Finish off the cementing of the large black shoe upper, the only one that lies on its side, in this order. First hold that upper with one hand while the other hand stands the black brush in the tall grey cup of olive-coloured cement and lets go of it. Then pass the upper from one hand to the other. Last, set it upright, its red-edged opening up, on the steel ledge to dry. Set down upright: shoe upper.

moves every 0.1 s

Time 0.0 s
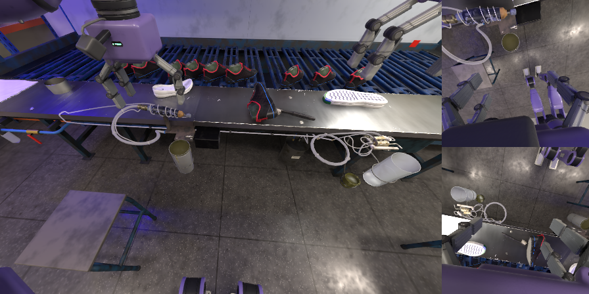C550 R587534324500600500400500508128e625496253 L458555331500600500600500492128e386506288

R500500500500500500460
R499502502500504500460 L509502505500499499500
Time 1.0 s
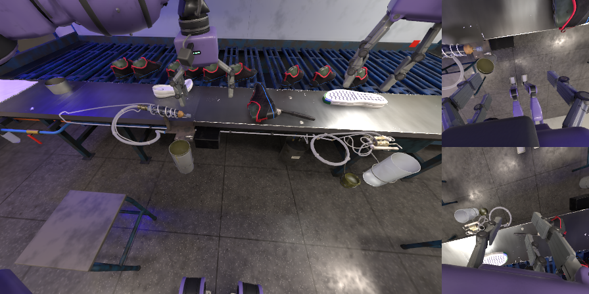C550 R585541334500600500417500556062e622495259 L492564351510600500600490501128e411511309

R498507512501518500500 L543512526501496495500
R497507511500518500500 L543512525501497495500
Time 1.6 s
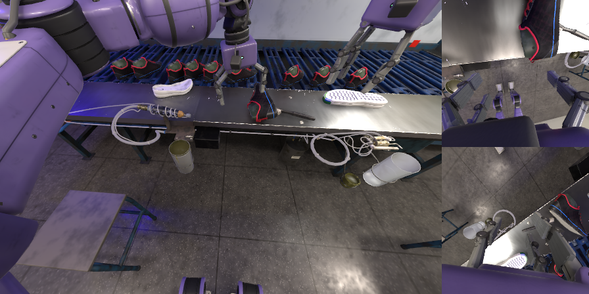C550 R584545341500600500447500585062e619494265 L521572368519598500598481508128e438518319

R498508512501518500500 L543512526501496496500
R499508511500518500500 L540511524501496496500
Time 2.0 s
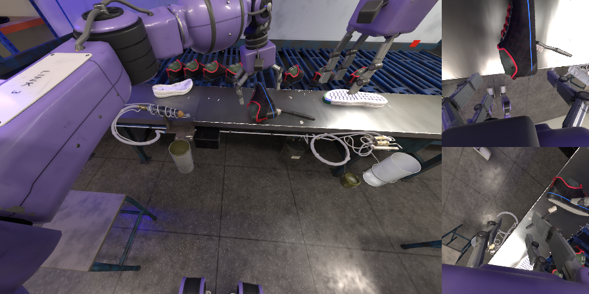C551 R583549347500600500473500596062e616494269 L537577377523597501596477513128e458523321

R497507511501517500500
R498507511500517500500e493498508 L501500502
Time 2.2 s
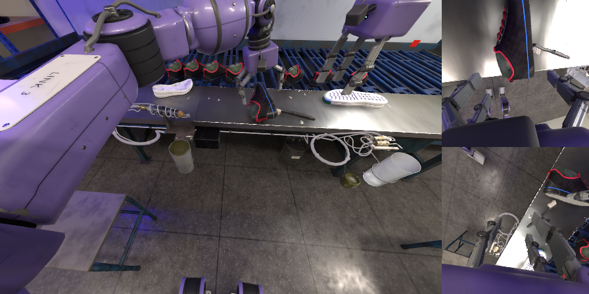C550 R582550349500600500486500599062e615495271 L539577378524597501596477513128e461524321

R497507511500518500500e492497509 L499499501
R497507512501518500500
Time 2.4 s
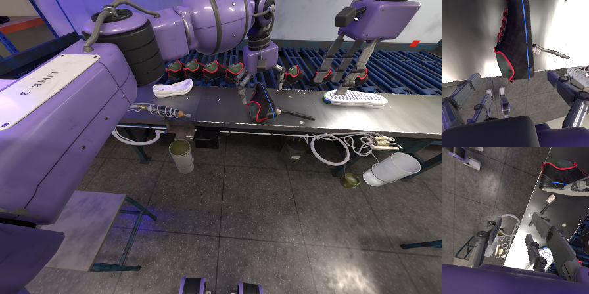C550 R582551351500600500497500600062e613494273 L539577378524597502596476512128e461523321

R498507511501518500500
R498507511500518500500
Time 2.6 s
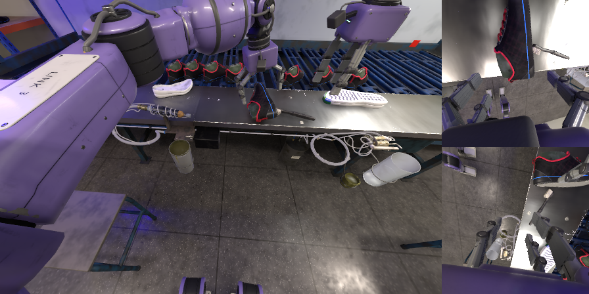C550 R581553354500600500515500599062e612494275 L538577378524597502596476512128e461523321

R498507511500518500500
R498508511500518500500
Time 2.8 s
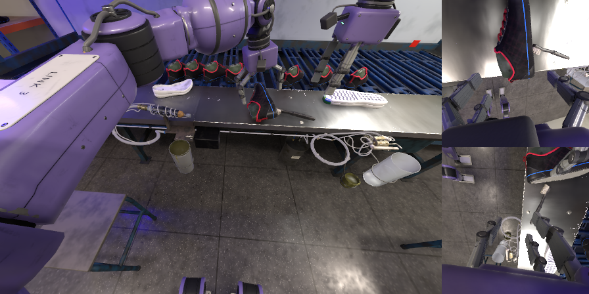C550 R581555356500600500525500597062e610495277 L538577378524597502596476513128e461523321

R498508511500517500500
R497507511501516500500
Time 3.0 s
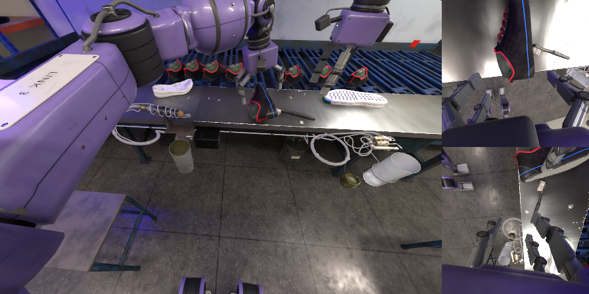C550 R580557359500600499541500591062e608495279 L538577378524597502596476513128e461523321

R497506510501515500500
R499504506500510500500
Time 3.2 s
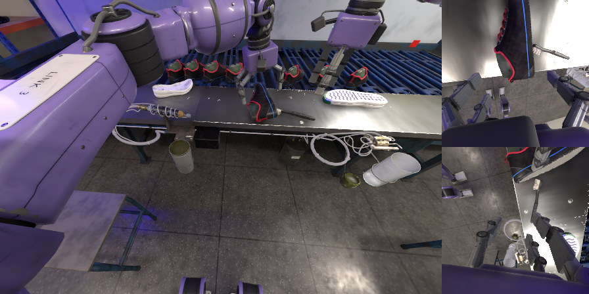C550 R580558361500600500550500586062e607496281 L538577378524597502596476513128e461523321

Re497497501
hold
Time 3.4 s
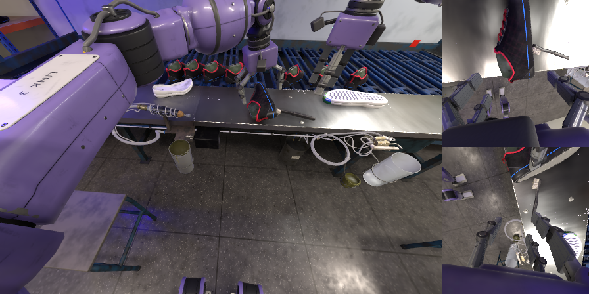C551 R580558361500600499552501586062e606495281 L538577378524597502596476513128e461523321

hold
L501502500
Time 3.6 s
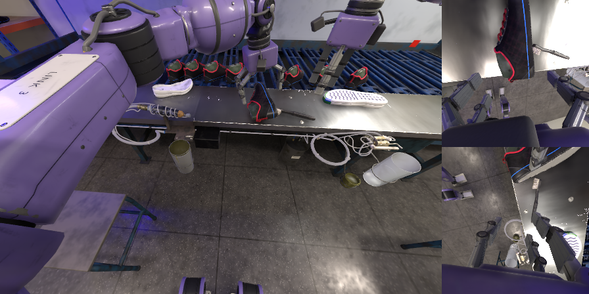C550 R580558361500600500552500586062e606495281 L538577378524597502596476513128e461523321

L506512501
R500500501 L510524502501500499500
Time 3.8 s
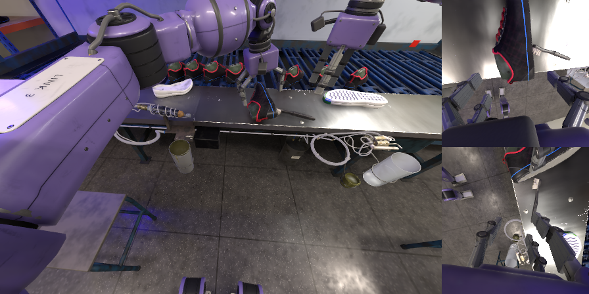C550 R580558361500600500551500586062e606495281 L540580378524597502596476512128e462524321

L512532502
L511535502500500500500
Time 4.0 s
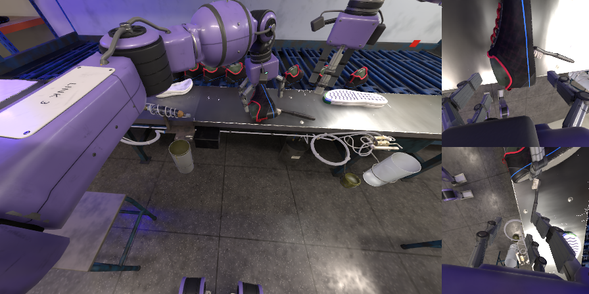C550 R580558361500600500551500586062e606495281 L543588378525597502596475512128e464528321

L508529501
L505521501
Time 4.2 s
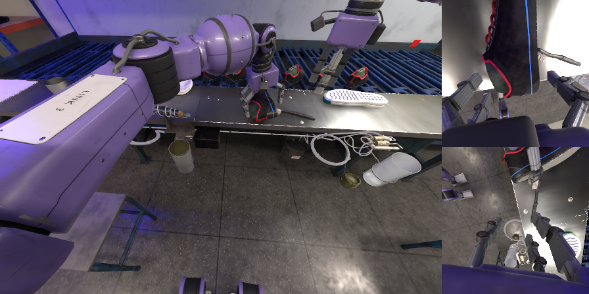C551 R580558361500600500551500586062e606495281 L544594379524597502596476512128e467532320

L504516501
L504515500
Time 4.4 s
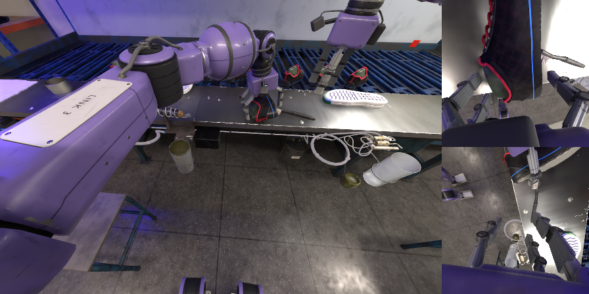C550 R580558361500600500551500586062e606495282 L545597379524597502596476512128e468534320

L503509500
hold
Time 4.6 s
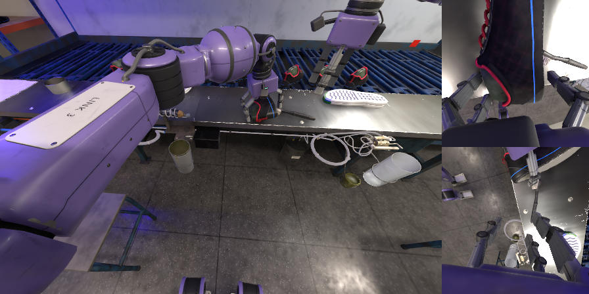C550 R580558361500600500551500586062e606495281 L546599379524597502596476512128e469535320

hold
L499499500500500500460
L500500500500500500460
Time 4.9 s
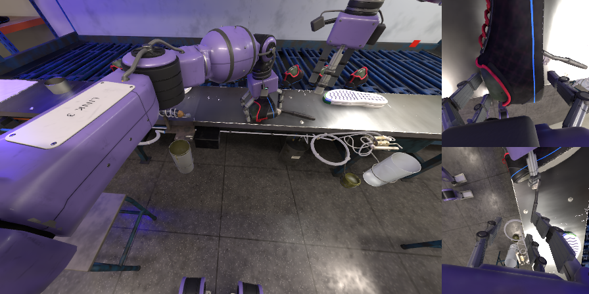C550 R580558361500600500551500586062e606495282 L546599379524597502596476512128e469535320

L500500500500500500460
hold
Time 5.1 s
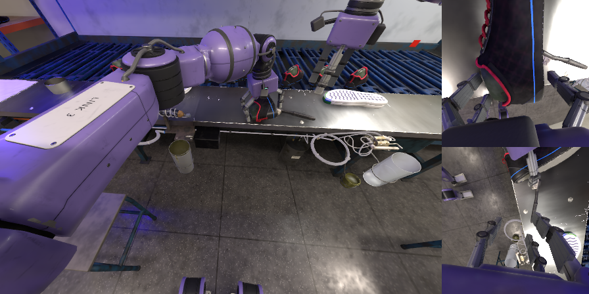C550 R580558361500600500551500586062e606495281 L546599379524597502596476512128e469535320

hold
L500500500500500500460
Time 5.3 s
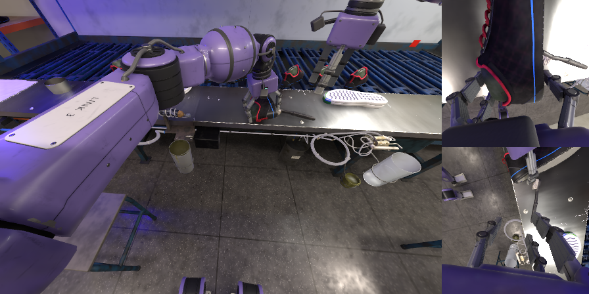C550 R580558361500600500551500586062e606495282 L545599379524597502596476512103e469535320

L501500500500500500460
L501500500500500500490
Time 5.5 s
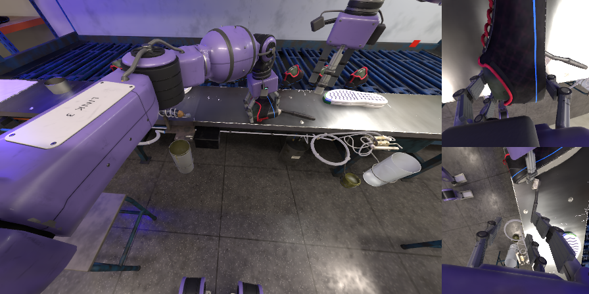C550 R580558361500600500551500586062e606495282 L546599379524597502596476512100e469535320

L500500500500500500490
L500500500500500500490
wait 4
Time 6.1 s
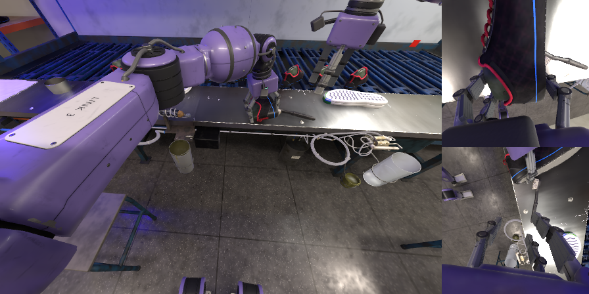C550 R580558361500600500551500586062e606495281 L546599379524597503596476513100e469535320

L499492499500501499500
L497482499
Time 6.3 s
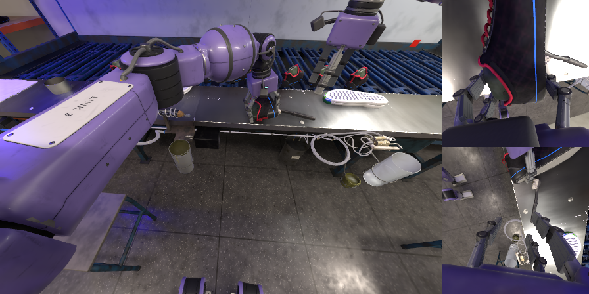C551 R580558361500600500551500586062e606495281 L545597378525597501596476512100e468535320

L496469500e493480502
L493459500501500500500
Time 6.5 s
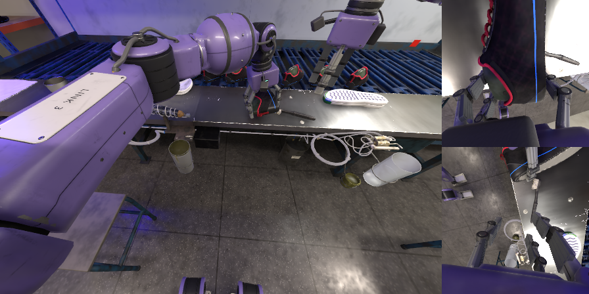C551 R580558361500600500551500586062e606495281 L544590378525597501596475512100e467531320

L485456500
L476459501
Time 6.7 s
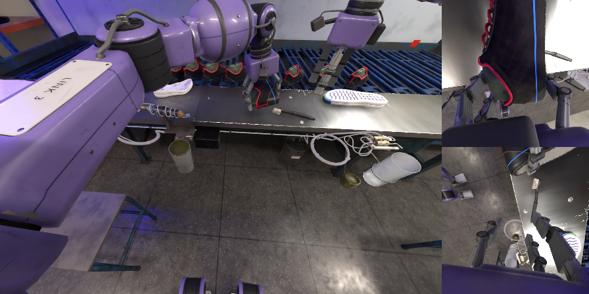C550 R580558361500600500551500586062e606495281 L540581378524597502596476512100e464526321

L464470502
L456481503
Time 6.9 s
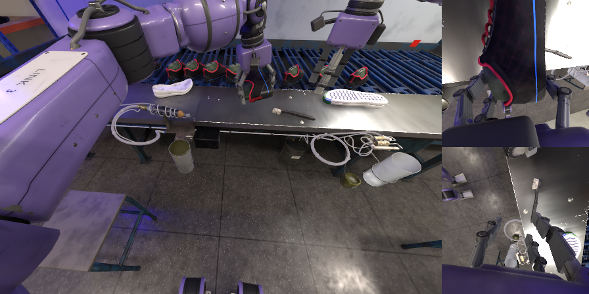C551 R580558361500600500551500586062e606495281 L531575379524597502596475512100e456522321

L451488504
L450491504500499500500
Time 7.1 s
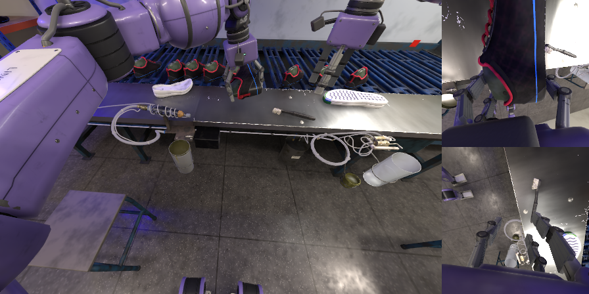C551 R580558361500600500551500586062e606495281 L521573380525597502596475512100e447521321

L450494503
R499501501 L451495503
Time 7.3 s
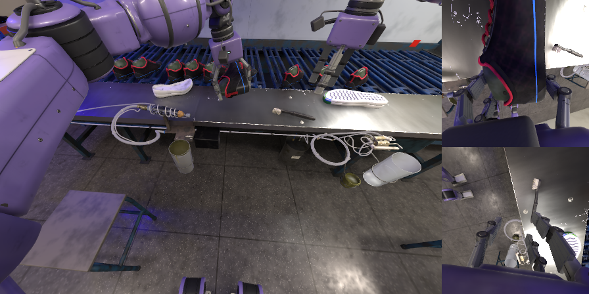C551 R580558361500600500551500586062e606495281 L512573380525597502596475513100e438521320

R495510509 L451497504
R490520519500501500500 L450500504
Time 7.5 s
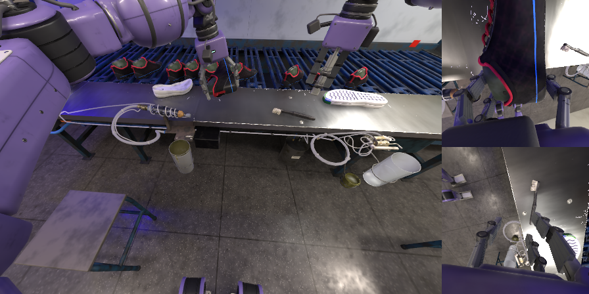C550 R578561364500600500552500586062e605496283 L499572382525597502596475513100e430521318

R486528528 L450503505e466500489
R483532533 L451504505e469498488
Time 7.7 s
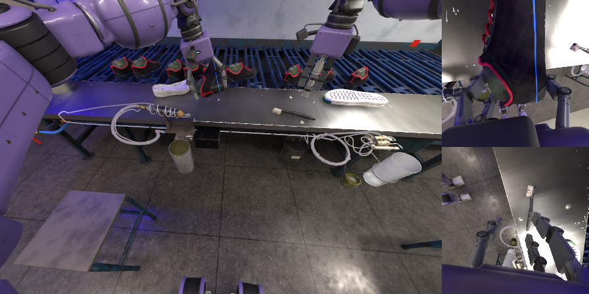C551 R575568371500600499552501585062e600499289 L488573382525597501596475513100e422521316

R483534534 L452505504
R483532534 L454505503
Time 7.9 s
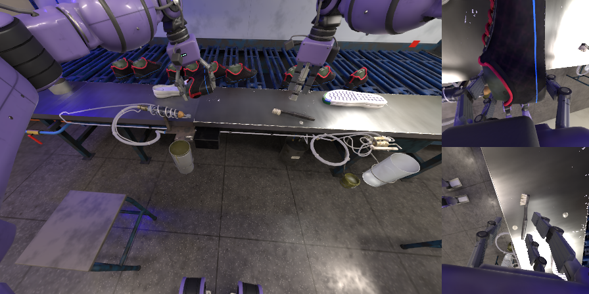C550 R571576379500600499552501585062e593504296 L477576384525597501596475513100e416522314

R485530530 L460507502
R488524525 L470503503
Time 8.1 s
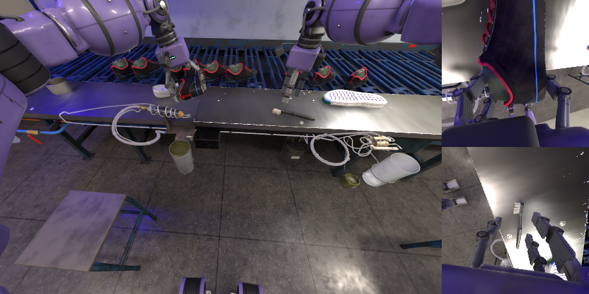C551 R568582385500600499552501585062e585510302 L469577384525597501596475513100e411523311

R494513513 L484500501
R499503503 L495498500
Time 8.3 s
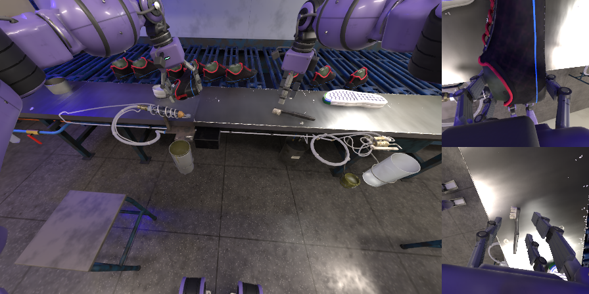C551 R567584387500600499552501585062e581514305 L466578384525597501596475513100e410524310

hold
hold
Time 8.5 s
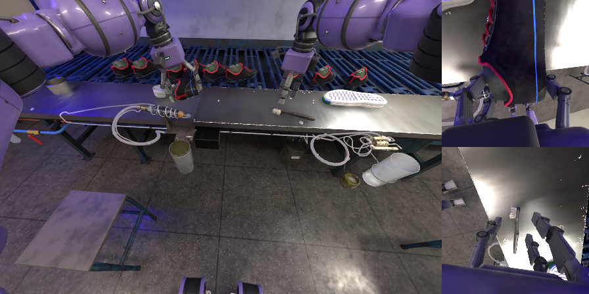C550 R567584387500600500552500585062e581513305 L466578384525597501596475513100e409524311

R500500500501500500500 L500499500502500500500
hold
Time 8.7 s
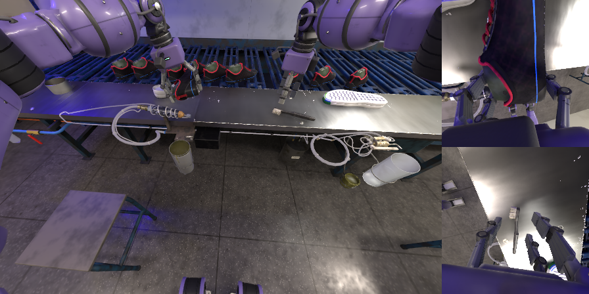C551 R567584387500600500552500585062e582513305 L466578384525597502596475513100e409524310

R501505500500499500500
R501514499500497500500
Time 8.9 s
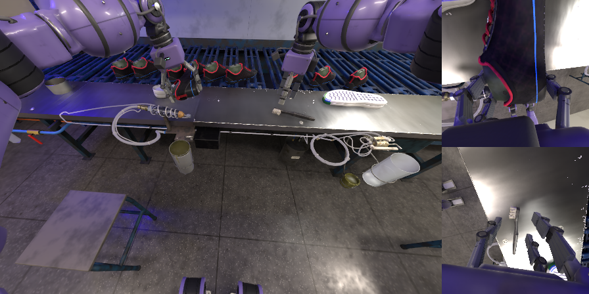C550 R567585388500600500552500586062e582514305 L466578384525597502596475513100e409524310

R501523499500495500500
R502526499501495500500
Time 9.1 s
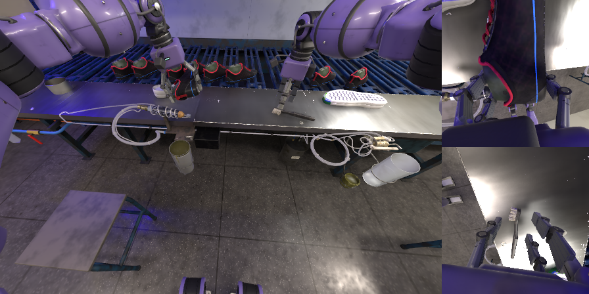C551 R567592387500600500548500588062e582516305 L466578384525597502596475513100e409524310

R501524499501497500500 L500498500
R501519499
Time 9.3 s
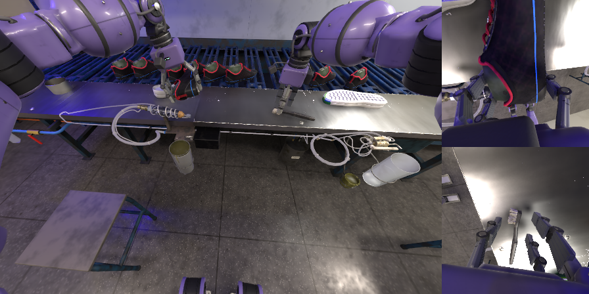C551 R567597387500600501546499589062e583519305 L466578384525597502596475513100e409524310

R499514500
R500513500
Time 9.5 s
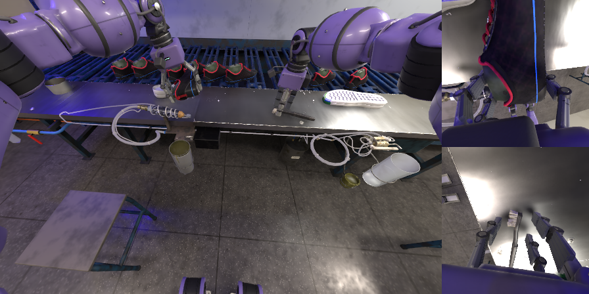C551 R567600387500600501546499589062e583520306 L466578384525597502596475513100e409524310

R500510500
hold
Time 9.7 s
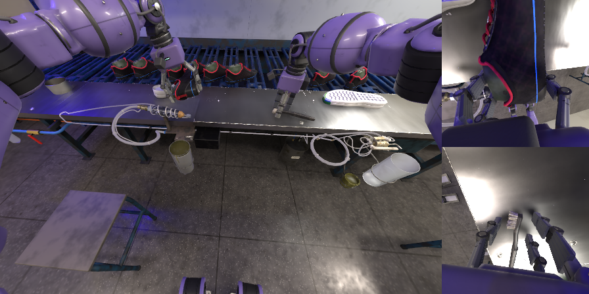C551 R567602387500600501546499589062e583522306 L466578384525597502596475513100e409524310

hold
R500499499500500500460
R500500499500500500460
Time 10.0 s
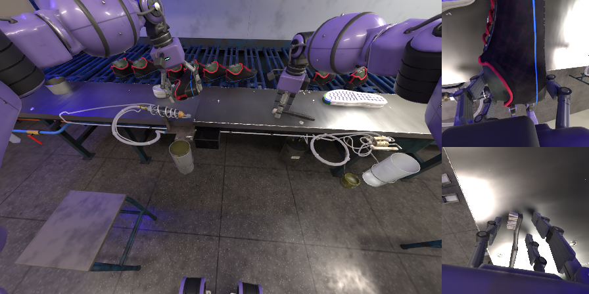C551 R567602387500600501546499589062e583522306 L466578384525597502596475513100e409524310

R500500500500500500460
hold
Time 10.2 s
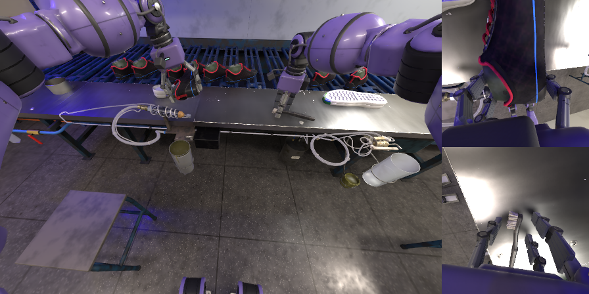C551 R567602387500600501546499589055e583522306 L466578384525597502596475513100e409524310

R500499499500500500460
R500499499500500500460
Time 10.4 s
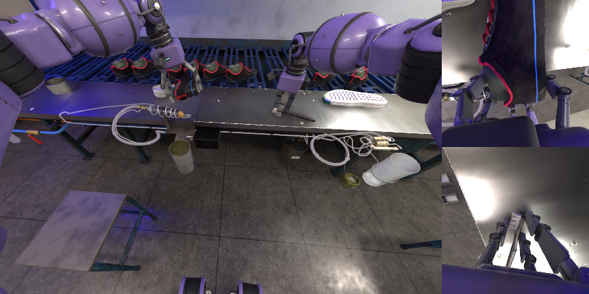C551 R567602387500600501546500589030e583522306 L466578384525597502596475513100e409524310

R501500500500500500470
R500500500
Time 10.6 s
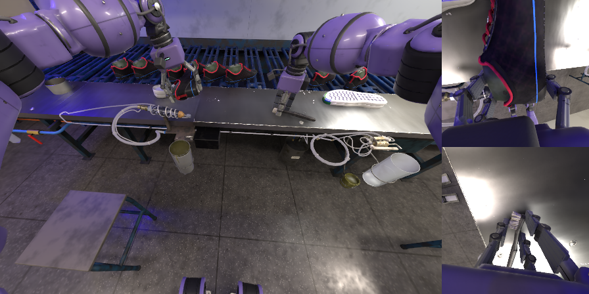C551 R568602387500600501546500589029e583522306 L466578384525597502596475513100e409524310

hold
hold
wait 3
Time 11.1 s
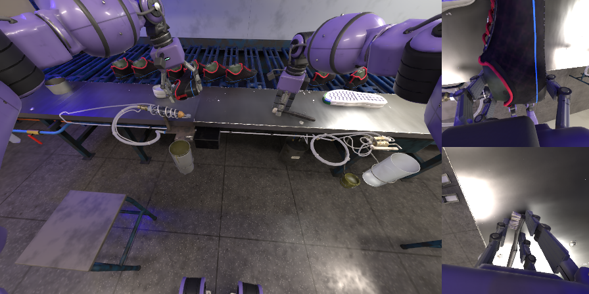C551 R567602387500600501546500589029e583522306 L466578384525597502596475513100e409524310

R500486499
R498472498
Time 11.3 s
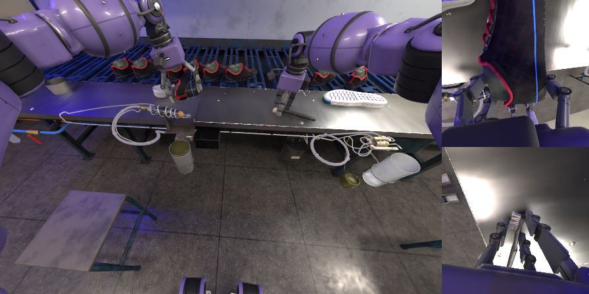C551 R567600387500600501546500589029e583521305 L466578384525597502596475513100e409524310

R487464494503500505500
R474465489505500510500e522475484
